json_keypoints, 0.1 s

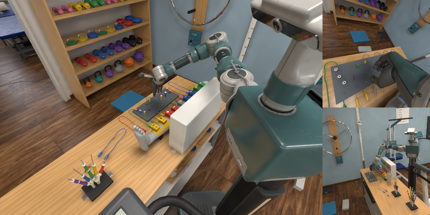R 336 -594 907, 12 7 -99, -2 -100 -8, 22, tips 15 29 124, 21 65 125, 4 65 125, -13 66 122, -27 68 109. Base. Camera 340 265 1577, -4 -73 -68, -100 6 -1
{"arm": {"points": [321.2, -603.1, 1026.1, 336.2, -573.7, 908.9, 335.2, -615.2, 905.8], "thumb": [15.0, 28.5, 123.9], "index": [20.8, 65.3, 125.3], "middle": [3.8, 65.1, 125.0], "ring": [-12.8, 65.9, 122.0], "little": [-27.5, 67.5, 109.4]}, "base": [0.0, 0.0, 0.000]}

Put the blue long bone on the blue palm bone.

{"arm": {"points": [295.4, -643.3, 1014.9, 306.8, -617.2, 896.4, 304.0, -658.8, 894.4], "thumb": [15.1, 28.4, 123.9], "index": [20.6, 65.4, 125.3], "middle": [3.8, 65.2, 125.0], "ring": [-12.8, 66.0, 121.9], "little": [-27.4, 67.6, 109.4]}, "base": [-0.2, -0.1, 0.000]}
